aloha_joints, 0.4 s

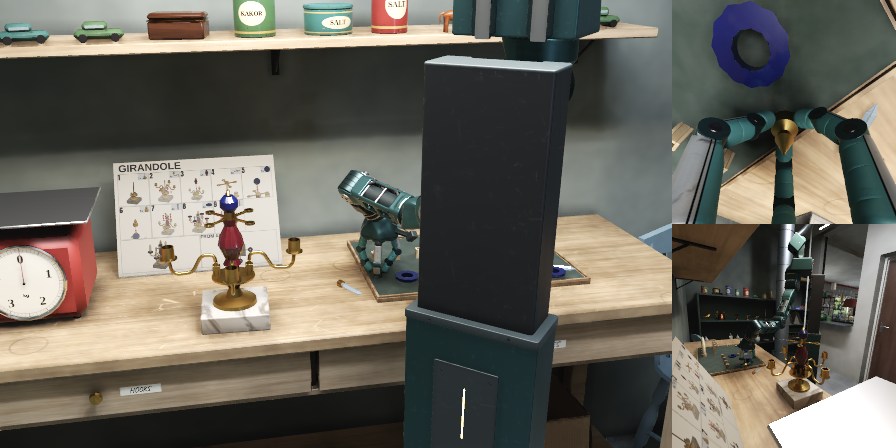R joints -74 29 66 -41 -101 -77, 280 424 32, 6 8 -99, -83 55 -1, 24, tips 0 -19 152, 17 10 153, -19 11 153. Torso joints 775. Base. Camera -1200 -399 761, 79 51 -34, 53 -85 -1
[-1.292, 0.514, 1.157, -0.712, -1.769, -1.337, 0.16, 0.000, -0.019, 0.152, 0.017, 0.010, 0.153, -0.019, 0.011, 0.153, 0.775, 0.000, 0.000, 0.000]

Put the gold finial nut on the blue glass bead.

[-1.292, 0.514, 1.157, -0.712, -1.769, -1.337, 0.05, 0.000, -0.007, 0.147, 0.004, 0.003, 0.146, -0.005, 0.003, 0.146, 0.775, 0.000, 0.000, 0.000]
